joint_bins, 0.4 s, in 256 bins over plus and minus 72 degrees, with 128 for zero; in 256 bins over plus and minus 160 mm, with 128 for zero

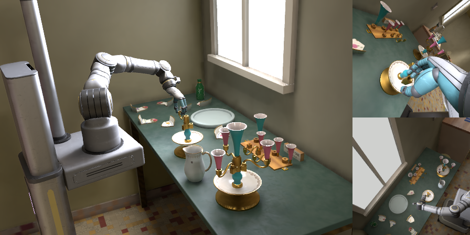R joints -69 71 -62 72 19 81 102, 481 168 164, -6 -9 -99, 7 -99 9, 32, tips 12 17 104, 20 61 105, 5 62 106. Torso joints 566. Base. Camera -256 -1151 761, 44 81 -38, 86 -50 -7

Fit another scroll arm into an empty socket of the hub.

127 118 124 130 121 129 115 102 128 128 128 128 128 128 128 128 128 128 128 128 128
